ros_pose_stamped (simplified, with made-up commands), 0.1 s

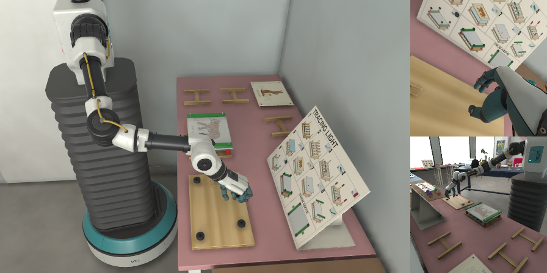R 414 -625 68, 0 1 -100, 96 -27 0, 36, tips 15 22 124, 24 72 125, 6 72 125, -9 40 66, -21 39 60. Base. Camera 143 -1299 906, 19 76 -62, 97 -24 1
pose: {position: {x: 0.4137, y: -0.6251, z: 0.0684}, orientation: {x: -0.795, y: -0.606, z: -0.002, w: 0.002}}
gripper: {position: 0.0355}
thumb: {thumb_x: 0.0149, thumb_y: 0.0215, thumb_z: 0.1244}
index: {index_x: 0.0237, index_y: 0.0722, index_z: 0.1254}
middle: {middle_x: 0.0065, middle_y: 0.0719, middle_z: 0.1254}
ring: {ring_x: -0.0095, ring_y: 0.0403, ring_z: 0.0661}
little: {little_x: -0.0212, little_y: 0.0393, little_z: 0.0595}
base: {forward: 0.0000, left: 0.0000, turn_left: 0.000}

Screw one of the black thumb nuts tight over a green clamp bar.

pose: {position: {x: 0.4144, y: -0.6570, z: 0.0644}, orientation: {x: -0.847, y: -0.532, z: 0.000, w: 0.000}}
gripper: {position: 0.0357}
thumb: {thumb_x: 0.0150, thumb_y: 0.0214, thumb_z: 0.1244}
index: {index_x: 0.0233, index_y: 0.0723, index_z: 0.1255}
middle: {middle_x: 0.0065, middle_y: 0.0715, middle_z: 0.1249}
ring: {ring_x: -0.0095, ring_y: 0.0403, ring_z: 0.0662}
little: {little_x: -0.0210, little_y: 0.0387, little_z: 0.0591}
base: {forward: 0.0001, left: 0.0000, turn_left: 0.000}
